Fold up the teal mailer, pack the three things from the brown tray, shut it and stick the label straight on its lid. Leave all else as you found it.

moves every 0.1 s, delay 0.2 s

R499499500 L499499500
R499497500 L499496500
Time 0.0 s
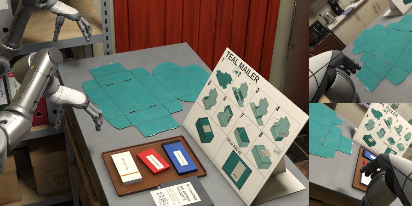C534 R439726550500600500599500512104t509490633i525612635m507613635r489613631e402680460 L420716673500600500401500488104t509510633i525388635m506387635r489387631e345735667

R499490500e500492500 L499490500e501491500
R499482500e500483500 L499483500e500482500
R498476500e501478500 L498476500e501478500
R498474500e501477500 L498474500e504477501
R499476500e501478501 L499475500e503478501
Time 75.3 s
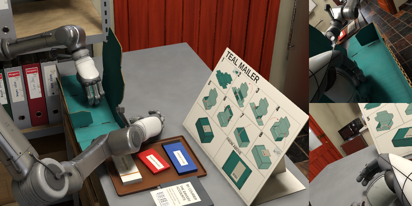C534 R487745586473540588596500529045t514520634i524581636m507581635r488582631e430707463 L440751622507600502449502586028t515471634i525427635m506427635r489427631e341709637

R474500492e481506487 Lt499504500
R474500497t500500501
R475500502
R476500507
R480500511
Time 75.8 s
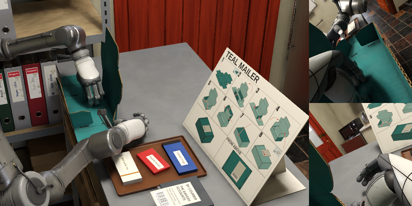C534 R474745582474540588596500529044t514521634i524581636m507581635r488582631e419711458 L440751622507600502450502586029t515472634i525427635m506427635r489427631e341709637

R484500515
R490500512t500498500 Lt500502501
hold
hold
Lt500502502
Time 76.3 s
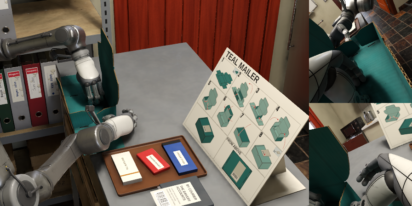C534 R466745587473540588596500529044t514521634i524581636m507581635r488582631e412715461 L440751622507600501450502586029t515472634i525427635m506427635r489427631e341709637

hold
Rt500501500i501499500m500499500r500499500 Lt500501502
R497500505t501505500i501495500m500496500r500495500
R493500511t501508500i500492500m500493500r500492500
R493500516t502511500i500489500m500490500r500490500
R497500519t501505500i500494500m500495500r500495500 Lt500502500
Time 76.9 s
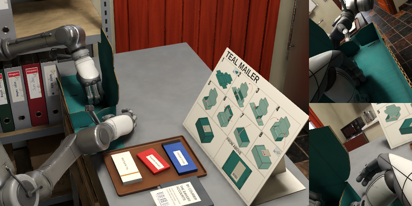C534 R465745588473540588596500529042t514521634i525580636m507580635r488580631e412715461 L440751622507600502450502586028t515471635i525427635m506427635r489427631e341709637

R499500518t501505500i500494500m500495500r500495500 Lt500503500
R498500516t500503499i500497499m500499500r500495500
R497500513t500506499i499496499r500494500
R497500510t500507498i499495498m500498499
R496500507t500507498r500497500
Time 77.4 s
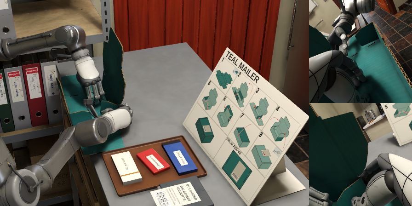C534 R463745597473540588596500529023t515531634i525569636m507570635r488570631e411718469 L440751622507600502450502586028t515471634i525427635m506427635r489427631e341709637

R495500505t500506499i500495499
R496499504t499505499i500496499m500498500 Lt499503501
Rt499504499i500495499r500499500
Rt499505499i500494499m500497500r500498500
R499500501t499506498
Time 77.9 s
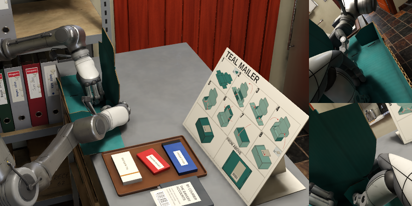C534 R461745600473540588596500529012t517538633i524565634m507568634r488565632e409719472 L440751622507600502450502586028t515471634i525427635m506427635r489427631e341709637

Rt498503499i500498500r500498500
Rt497499500r500497500
Rt497497501i500501501m500501501r500498499
Rt497497501i500501501r500498499 Li499500501
Rt498499501r500498499
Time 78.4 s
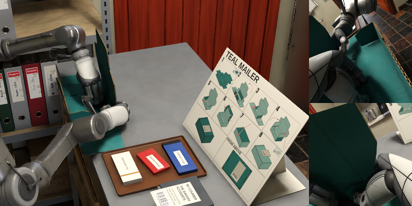C534 R461745600473540588596500529008t517540632i525562634m507565634r488563632e409719472 L440751622507600502450502586028t515471634i525427635m506427635r489427631e341709637

Rt500501500i500499500m500499500r500499500
R499500499t500501500i500500499m499500500r500500499
R499500497t499495500i500506500m500505500r500506500 Li500499500
R499499493t498489500i500512500m500511500r500512500
R499499487t498487500i500514500m500512500r500508500
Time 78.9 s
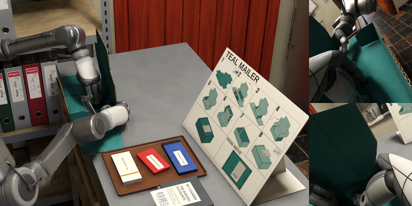C534 R461745600473540588596500529012t516537634i525564635m506566635r488564632e409719472 L440751622507600501450503586028t515472634i524428636m506427635r489427631e341709637

R500500483t498489500m500508500r500510500 Li500499500
R501500481t499494500
R502500479t500498500
R504500478
R508500472500498498500t500501500
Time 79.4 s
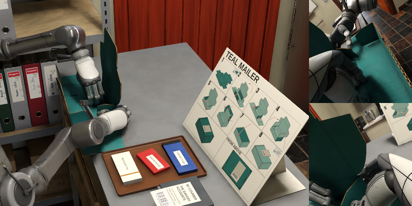C534 R461744593474540588596500529040t514522634i525579635m506578635r488578632e408718465 L440751622507600502450502586028t515471634i524427636m506427635r489427631e341709637

R511498461499495494500
R512496460498490489500 Lt499503502i501499500
R508495471497484483500
R503494481496480478500
R501494486496478477500
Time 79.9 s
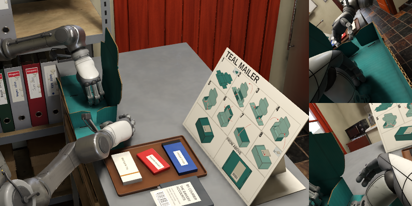C534 R465744575471544585593492536040t514523634i525579635m506579635r488579632e415709449 L440751622507600502450502586028t515471634i525427636m506427635r489427631e341709637

R500493489496478477500 Li499501500
R500493488496478477500e532470494 Lt500503500
R499493488496478477500
R498493488496478477500
R498493489496479477500
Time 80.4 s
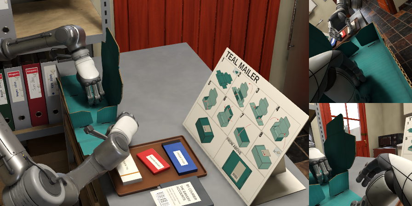C534 R466741565465565567561462569040t514523634i525579635m506579635r488579632e434692441 L440751622507600502449502586028t515471635i525427636m506427635r489427631e341709637

R497493488496479476500
R494494487497479476500 Li501499500
R491495486498480475500
R483498484502484475500
R470503482509492477500
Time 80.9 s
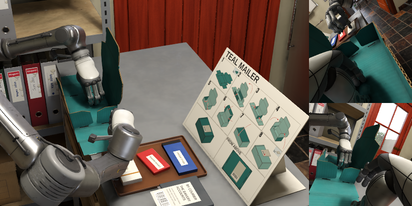C534 R465738557476583549509451587040t514523634i525579635m506579635r488579632e445677438 L440751622507600502450502586028t515472634i525427635m506427635r489427631e341709637

R460509482516499480500
R455519483520506485500
R462527489518508490500
R479533499510505495500
R491530511503502499500 Lt500502501
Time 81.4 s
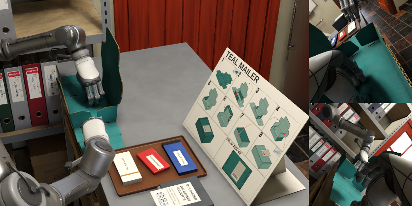C534 R447743547507575566478437574040t514523634i525579635m506579635r488579632e410694426 L440751622507600502449502586028t515472634i525427635m506427635r489427631e341709637

R495517519 Li499500500
R496505517
R497500509
hold
hold
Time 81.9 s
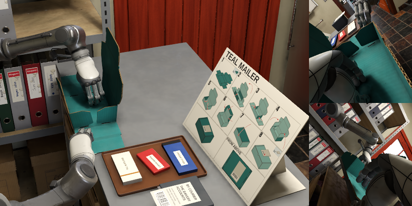C534 R443753552511571570479433571040t514523634i525579635m506579635r488579632e405702432 L440751622507600502450502586028t515471634i525427635m506427635r489427631e341709637

hold
R498498506t500502500i500498500m500497500r500496500
R497496510t501504500i500496500m500495500r500494500
R498492509
R499488505t501504500i500497500m500495500r500494500 Li501501500
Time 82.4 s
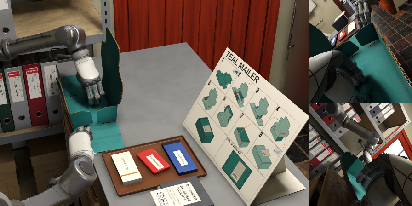C534 R442752554511571570479433571038t514523634i525578635m506577635r488577632e406702433 L440751622507600502450502586028t515471634i524427635m506427635r489427631e341709637

R504485503t500498500i500497500m500495500r500494500
R509483504i500497500m500495500r500494500
R514481508i500497500m500495500r500494500 Lt500502501
R517479511i500497500m500495500r500494500
R515479513i500497500m500495500r500494500
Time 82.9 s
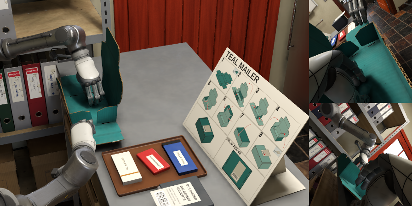C534 R445745557511571570479433571032t514523634i525573635m506569635r488568632e410700432 L440751622507600502450502586028t515472634i525428635m506427635r489427631e341709637

R511481512i500497500m500495500r500494499
R507487508i500497500m500495500r500494499 Li499500500
R505492506499500500500i500497500m500495500r500494500
R501489512493498499500i500497500m500495500 Lt500501501
R497482520487497498500i500497500m500495500 Li500499500
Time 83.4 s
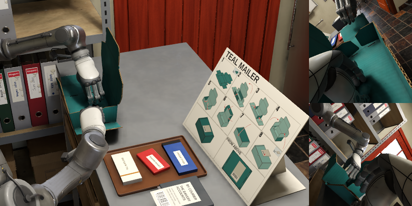C534 R451736562511571569479433571027t514522634i525568635m506562635r488559631e420696434 L440751622507600502449502586028t515471634i525428635m506427635r489427631e341709637

R494480524485498497500i500497500m500495500
R492481525485499496500i500496500
R491484526485500496500
R492487526486500496500i500496500
R492489526485500496500i500496500e551441559
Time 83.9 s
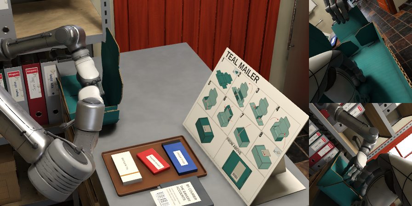C534 R449727572513585551474453585022t514521634i525564635m506555635r488555632e448676442 L440751622507600502449502586028t515471634i525427635m506427635r489427631e341709637

R491492529482500495500i500496500e542445571
R490496531480499494500i500496500e535443582
R490499528479499494500i500496500e524444585 Lt500502501
R492502524479500494500t501506500i499500500r500499500
R493503519480499494500t501511499i499499499m500498499r500496500
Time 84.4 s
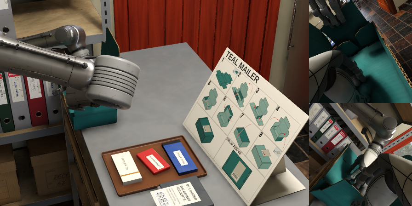C534 R445724586522595522472485595018t514522634i525558635m506554635r488555632e475645476 L440751622507600502449502586028t515471634i525427635m506427635r489427631e341709637

R494505515481499494500t502516497i499497498m500497498
R495506514480500494500t502519496i499493497m500495498
R495507513479500494500t501514496
R495506512482499494500t501513497i499494498m500496499r500497498 Lt499503501
R496504508489499496500t500512497m500495499
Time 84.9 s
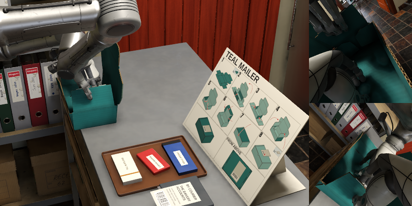C534 R443727593533593485472524593001t516535632i524552633m506551634r488552632e475621516 L440751622507600502449502586028t515471634i525427635m506427635r489427631e341709637

R498498498503500502500t500512497i500496499
R502492488516500506500t501513496m499495498
R505491480522500508500t501515496i499496500r501498499
R505492478521500507500t501515496i499495499 Lt499506502
R503495486513500504500t501515496r500499500
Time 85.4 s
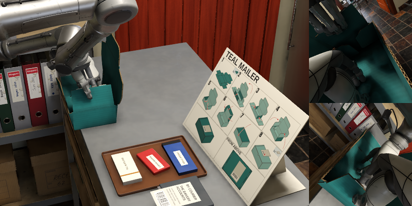C534 R444726591533594486472523593000t516535633i524550633m506550635r488551631e473616522 L440751623507600502450502586027t515470634i525427635m506427635r489427631e341709637

Rt501515496i499493498m500494497
Rt501516495i498492497
Rt501516495 Lt500502500
Rt501516495m499494496
Rt501515495i498493497
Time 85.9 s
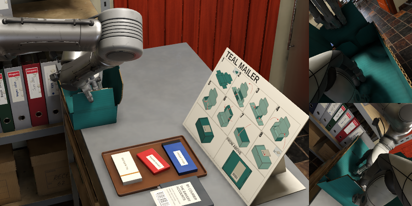C534 R445725587528596502471507596000t516536634i524550634m507550635r488551631e478628499 L440751622507600502449502586028t515471635i525427635m506427635r489427631e341709637

R502499490506500502500t501507499i499497499m500498499r500499500 Lt499505501
R506499476516500505500t500500499i500501500m501500500r500501500
R509502467521500507500t500500499m500501500
R510507466522500507500t500500499i500501500m500501500r500502500e472557409
R509511471520500506500t500501500i500502501m500502500r500502500e462559420 Li500500501
